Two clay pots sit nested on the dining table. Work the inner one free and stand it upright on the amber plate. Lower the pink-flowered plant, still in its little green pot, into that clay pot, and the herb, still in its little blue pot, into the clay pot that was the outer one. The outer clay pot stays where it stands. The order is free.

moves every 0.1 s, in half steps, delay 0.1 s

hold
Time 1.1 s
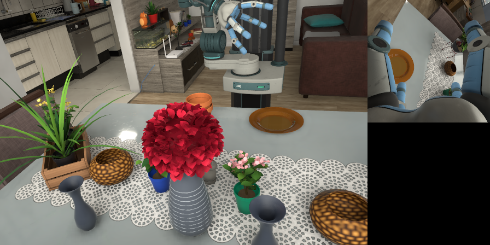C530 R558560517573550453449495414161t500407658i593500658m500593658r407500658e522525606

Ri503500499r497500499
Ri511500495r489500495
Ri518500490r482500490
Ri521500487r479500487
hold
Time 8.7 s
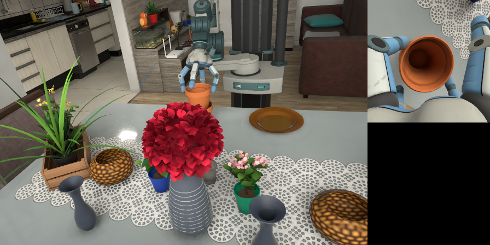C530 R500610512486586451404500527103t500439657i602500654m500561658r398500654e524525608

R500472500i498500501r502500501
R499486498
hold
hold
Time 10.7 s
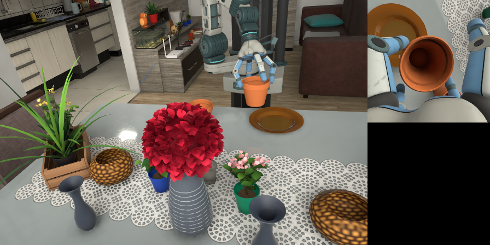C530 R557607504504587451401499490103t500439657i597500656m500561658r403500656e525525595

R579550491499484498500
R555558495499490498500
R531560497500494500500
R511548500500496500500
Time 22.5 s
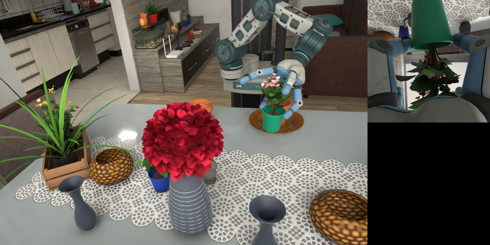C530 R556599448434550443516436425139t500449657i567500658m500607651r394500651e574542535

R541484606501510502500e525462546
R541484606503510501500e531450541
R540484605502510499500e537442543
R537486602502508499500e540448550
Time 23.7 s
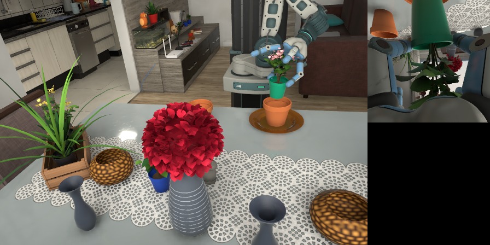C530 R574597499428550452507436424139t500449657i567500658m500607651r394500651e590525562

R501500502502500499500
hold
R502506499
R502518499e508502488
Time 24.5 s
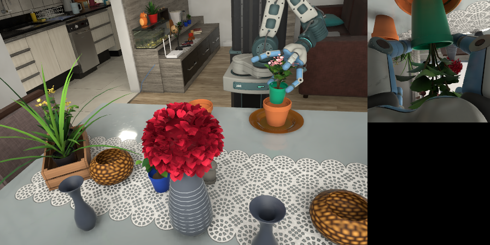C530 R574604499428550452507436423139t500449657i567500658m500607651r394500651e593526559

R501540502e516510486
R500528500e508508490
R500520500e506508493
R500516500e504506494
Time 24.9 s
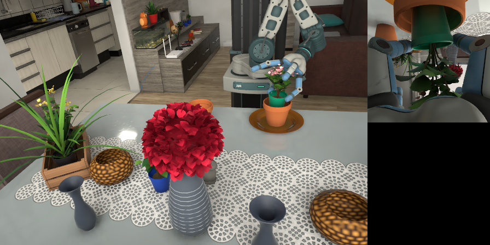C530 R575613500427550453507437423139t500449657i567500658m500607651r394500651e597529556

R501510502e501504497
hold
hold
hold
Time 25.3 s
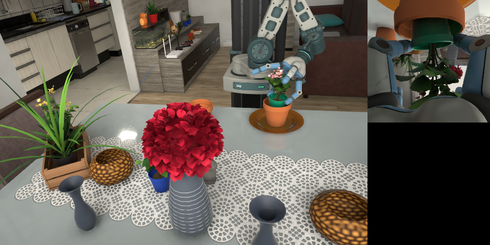C530 R575616500428550453507437423139t500449657i567500658m500607651r394500651e598530555

R498498501t500494500i501500500
Rt500491501i501500500
Rt500491501i499500500
Rt500490500
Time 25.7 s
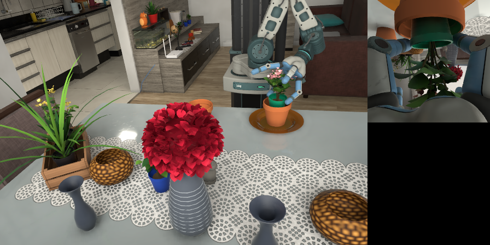C530 R575616500428551453507437423144t500444657i568500658m500607651r394500651e598529555

Rt500491500
Rt500493499i497500500
Rt500496499i498500500
Rt500500499
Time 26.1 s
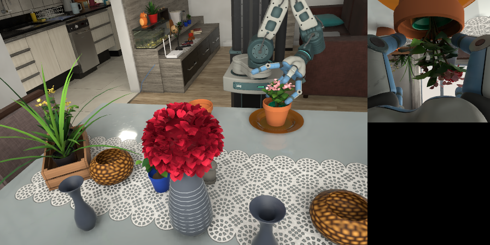C530 R575616500428550453507437423157t500432658i567500658m500607651r394500651e598529555

Rt500503499
Rt500507500
Rt500510500
Ri500500501
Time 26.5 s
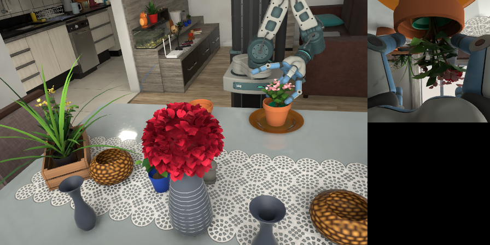C530 R575616500428550453507437423155t500433657i566500658m500607651r394500651e598529555

Rt500507501i500500501
hold
hold
hold
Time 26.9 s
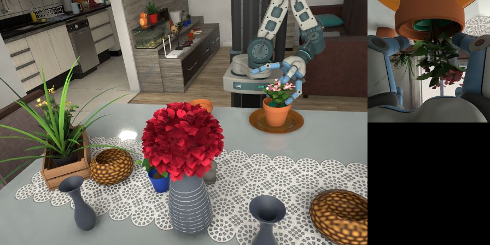C530 R575616500428550453507437423149t500439657i569500658m500607651r394500651e598529555

R509494505501500497500
R521486512504500494500
R539474524508500490500
R550462532510500484500t500493499i500500499
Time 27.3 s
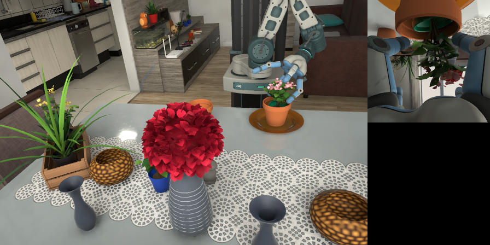C530 R576615500428552453506437422147t500441658i568500658m500607651r394500651e597529556

R546442530511500482500t500492500i501500499
R534426522512502483500t500491500i500500499
R521430512511502486500t500498500e473492523
R511454504505502491500t500502500e493494529
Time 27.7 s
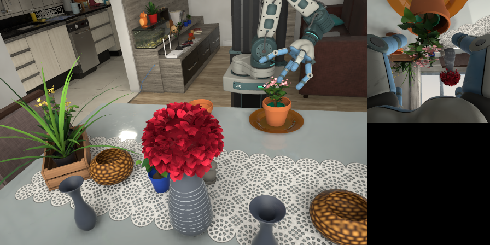C530 R586603507436565458498444417155t500434658i568500658m500607651r394500651e587525561

Ri501500500e505498522
R497496499i501500500
hold
hold
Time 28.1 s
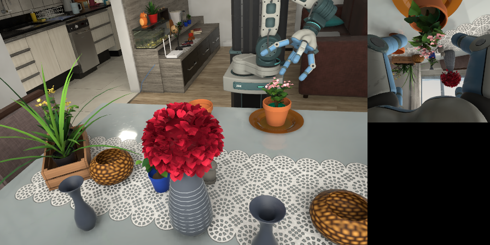C530 R587597508439568460495447416153t500435658i568500658m500607651r394500651e586525565

R499488498501500497500e502500519
R495474498504498494500e502500543
R480456494506496493500e491504557
R458446484505494491500e483506556
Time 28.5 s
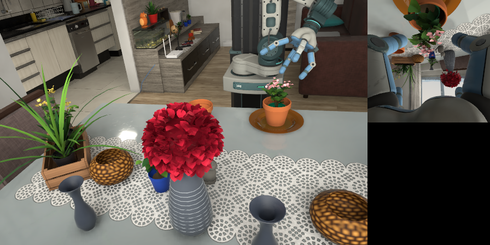C530 R587595507441570461495448415153t500435658i568500658m500607651r394500651e586525569

R432458467502494495500e476508548
R413476453498492501500e477508541
R404490447497492503500e480508533
R403494445495490504500e474506520
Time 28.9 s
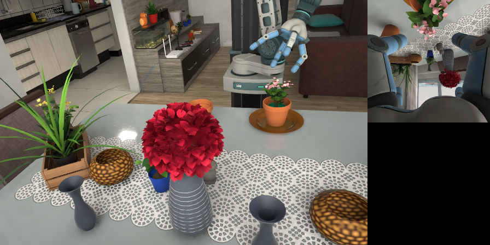C530 R574587501445573460497450413153t500435658i568500658m500607651r394500651e582526579

R403494445495490502500
R403494445495490502500
R403496445496492502500
R406496446496490502500
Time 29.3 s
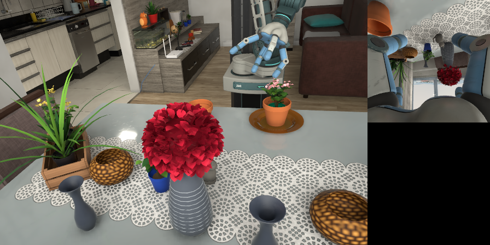C530 R554585489446571455504448414153t500435658i568500658m500607651r394500651e576527581

R403496445496490502500
R403498445495490502500
R405506444495490502500
R406512446496490502500
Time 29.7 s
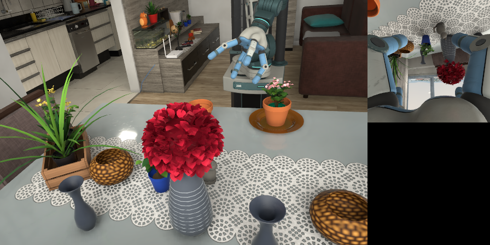C530 R533584477448569450510447416153t500435658i568500658m500607651r394500651e569527576

R406522446496490502500
R406530448496490502500
R411540448495490502500
R414550451495490502500
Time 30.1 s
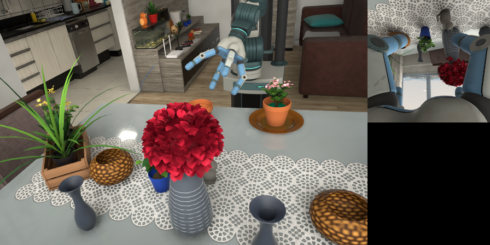C530 R513588465450567446517446418153t500435658i568500658m500607651r394500651e561525567

R418560454496490502500
R420566455496490502500
R426572457496490502500
R430576457496490502500
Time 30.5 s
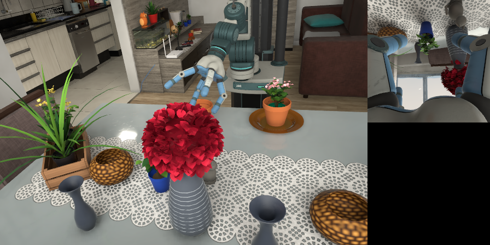C530 R495599455452565441523445420153t500435658i568500658m500607651r394500651e550525553

R432578456496490502500
R436578454496490502500
R446572454496490502500
R459564457496492500500
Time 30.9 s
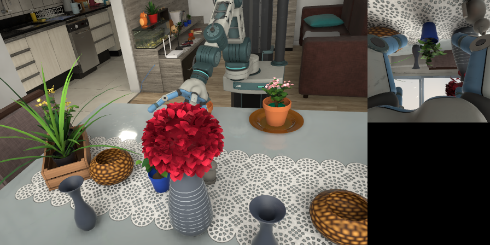C530 R482613447455563437529444422153t500435658i568500658m500607651r394500651e536531538

R474548468
R487532480498496501500
R498516490
hold
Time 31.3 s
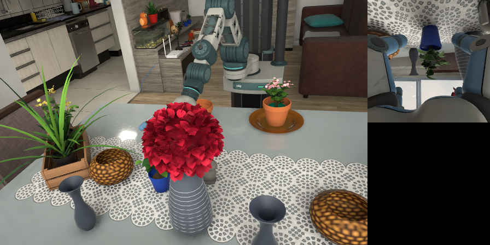C530 R473624438457562434533443425153t500435658i568500658m500607651r394500651e528538530

hold
hold
hold
R493504490
R486510478
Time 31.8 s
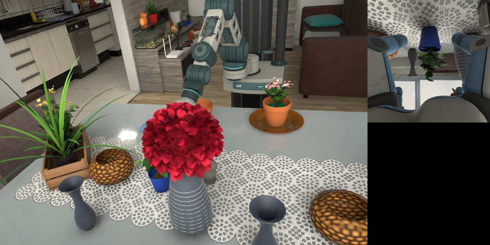C530 R473625438458561433534443425153t500435658i568500658m500607651r394500651e527538529

R473516460499502498500
R464518444
R458518436
R457514434
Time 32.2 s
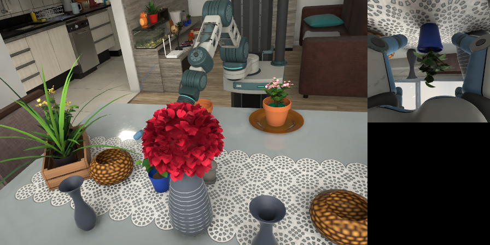C530 R469628431458562434533442425153t500435658i568500658m500607651r394500651e524545523

R461508443
R469502455
R477498469
R483498481
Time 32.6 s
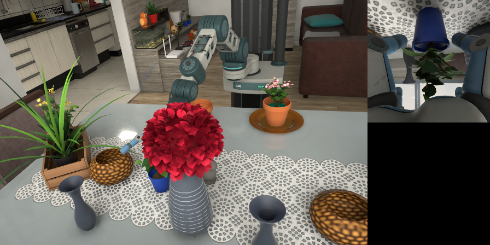C530 R460630418458562434533442425153t500435658i568500658m500607651r394500651e519556516

R490500493
hold
R500500500
hold
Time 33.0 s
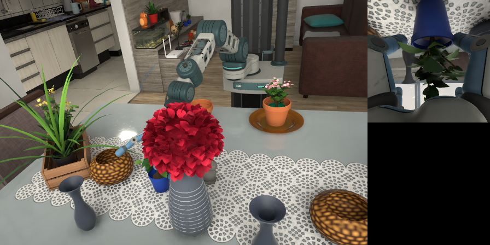C530 R458630415458562434533442425153t500435658i568500658m500607651r394500651e517559515

Rt500510500i494500500
hold
Rt500509500
Ri494500500
Rt500504500
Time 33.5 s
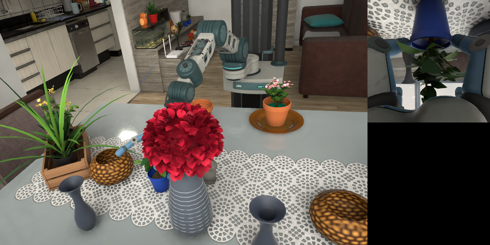C530 R458630415458562434533442425144t500444658i565500658m500607651r394500651e517559515

Rt500506499
Rt500507499
Rt500507499
hold
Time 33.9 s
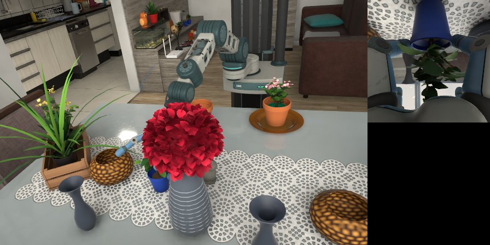C530 R458630415458562434533442425141t500447657i565500658m500607651r394500651e517559515

Rt500504500
hold
hold
hold
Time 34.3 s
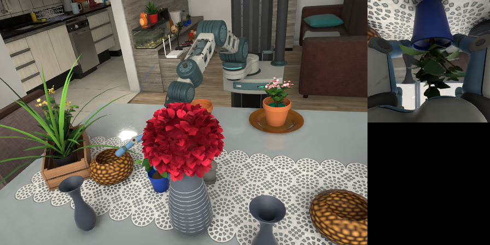C530 R458630415458562434533442425140t500448657i566500657m500607651r394500651e517559515

R502490505
R504480514500498500500
R507474536500494500500
R507472560500488500500
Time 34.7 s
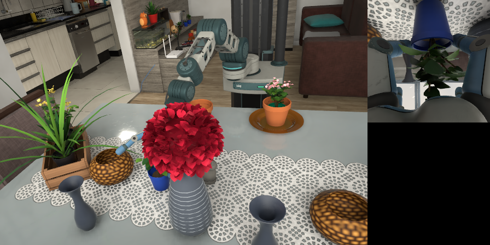C530 R458629416458561433533442426140t500448657i566500657m500607651r394500651e518557516

R508468582500482500500
R513462593502478499500
R520454594502478499500
R527446589501476497500
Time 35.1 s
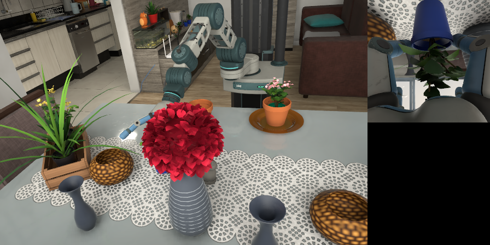C530 R461622432465561429542442430140t500448657i566500657m500607651r394500651e516543530

R534446586501476497500
R537450587502476499500
R544456588500476500500
R546462589499476498500
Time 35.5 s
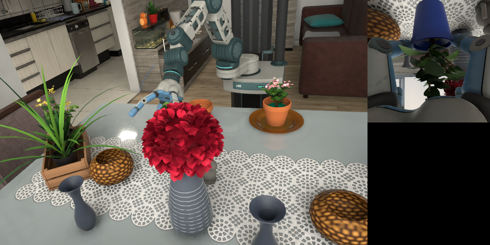C530 R467612448476561425551442436140t500448657i566500657m500607651r394500651e517532548

R547468591501476497500
R549472590502476499500
R551474589502476499500
R552474591501476497500
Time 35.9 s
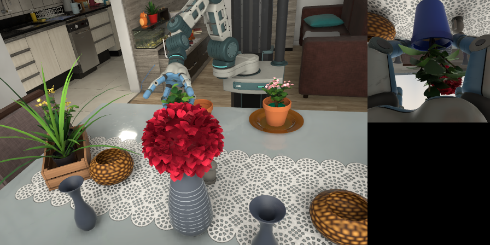C530 R478604469490561422562443447140t500448657i566500657m500607651r394500651e522526566

R550476592501476497500
R550476592500476500500
R552476591500474500500
R551478589501476497500
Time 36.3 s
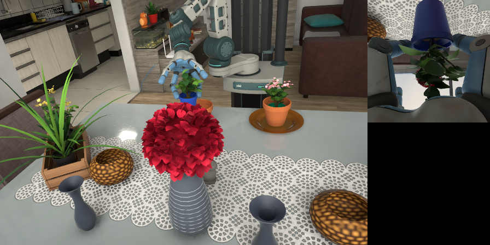C530 R488600486501562421569443456140t500448657i566500657m500607651r394500651e529525582

R545492581501478497500
R538506566502482499500
R524516539502488499500
R510520517
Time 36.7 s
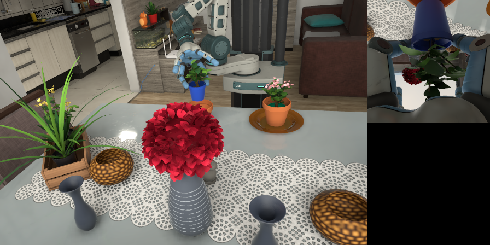C530 R499597505514562422576443468140t500448657i566500657m500607651r394500651e534525593

R502516504501496497500
hold
R501500502
hold
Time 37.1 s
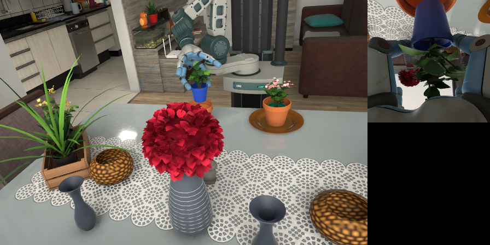C530 R500600507517562423576442470140t500448657i566500657m500607651r394500651e532525593

R500500500
R500508500
R500520500
R498536501e463498515
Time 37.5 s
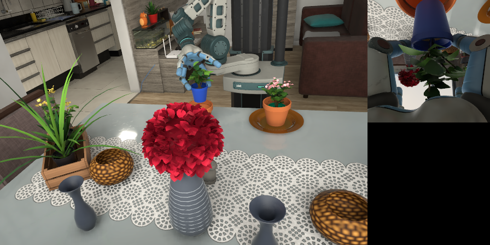C530 R500601507517562423576442470140t500448657i566500657m500607651r394500651e532525593

R498548501e445498525
R500550504501500502500e446500516
R501544502e456502504
R502532499e468502497
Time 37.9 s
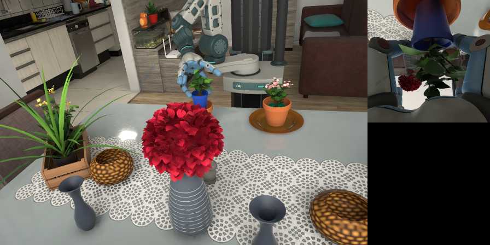C530 R500609507517562423576442470140t500448657i566500657m500607651r394500651e522525595

R499522503e479504496
R501518502e485502496
R501514502e488504497
R500508500
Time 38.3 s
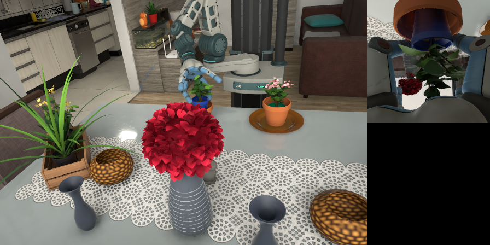C530 R500615507517562423576443470140t500448657i566500657m500607651r394500651e517525594

hold
hold
hold
Rt500491501i504500500
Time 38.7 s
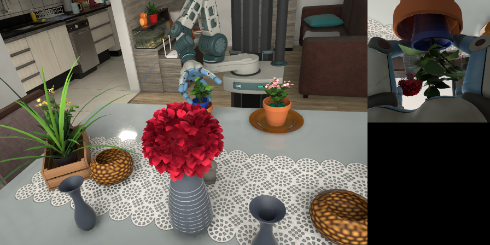C530 R500617507517562423576443470140t500448657i566500657m500607651r394500651e516526594

Ri505500500
Rt500490500i505500500
Rt500492500
Rt500494499i499500500
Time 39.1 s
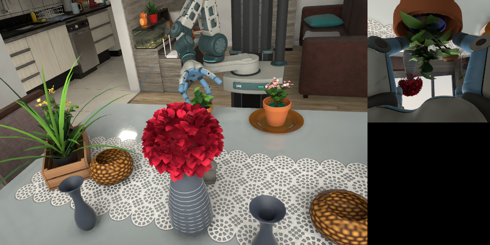C530 R500617507517562423576443470149t500439658i570500658m500607651r394500651e516526594

Rt500497499
Rt500501499i498500500
hold
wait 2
R498496510
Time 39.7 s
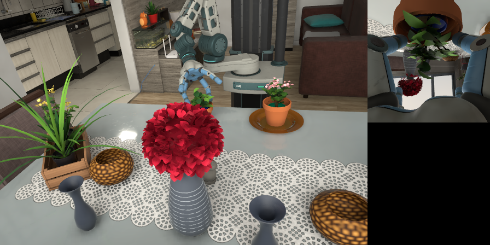C530 R500617507517562423576443470153t500436657i569500657m500607651r394500651e516526594

R496490520503500501500
R492482541505500502500e519498546
R489476558507500501500e523498566
R484460571510500502500e533498577
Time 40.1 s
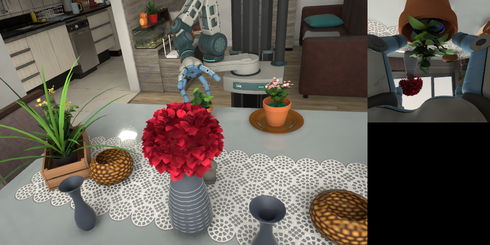C530 R499614513516564425577444469152t500436657i569500658m500607651r394500651e518525599

R484444571512500501500e542498580
R488426560512500501500e546498569
R489416549510500502500
R493416529507498501500
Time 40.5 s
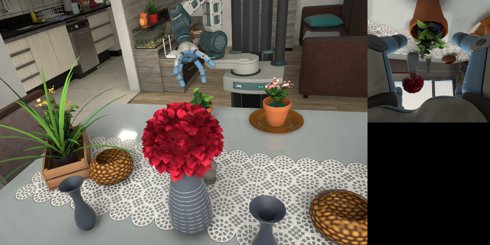C530 R496604526515569429577448464152t500436657i569500658m500607651r394500651e527525615

R496426515
R497446503
R499466498
R501484497
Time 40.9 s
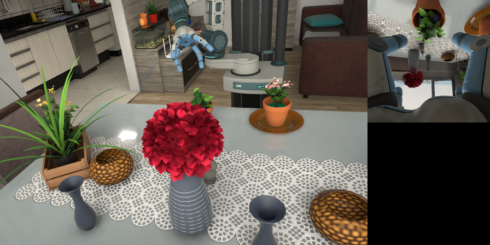C530 R495588531514572432578449463152t500436657i569500658m500607651r394500651e532525619

hold
hold
hold
Rt500474501i547500487m500484507r485500490
Ri555500480m500487507
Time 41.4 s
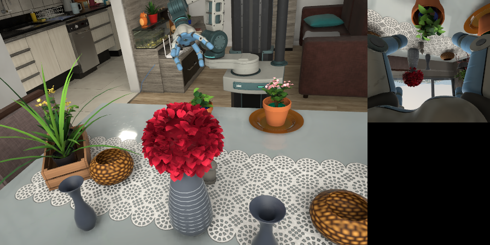C530 R495587531515572432578449463153t500435657i570500658m500607651r394500651e532525619

Rt500479500i546500482
Rt500491499i522500486m500496502r492500493
Rt500496499
Rr497500497
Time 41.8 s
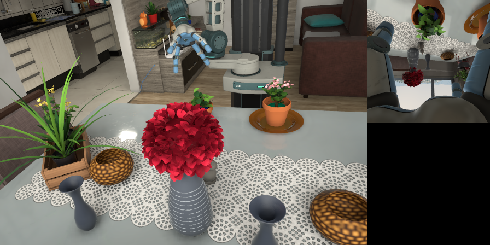C530 R495587531515572432578449463161t500409658i622500640m500594657r379500641e532525619

hold
hold
hold
hold
